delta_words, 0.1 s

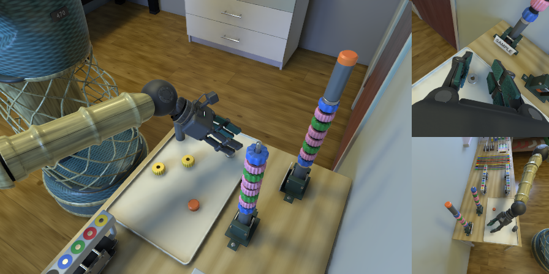R 59 585 502, 77 64 -2, -2 0 -100, 43. Camera 663, -1 75 66, 100 2 0

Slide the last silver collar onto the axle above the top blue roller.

R right 3 down 7 away 6 tipaway 0
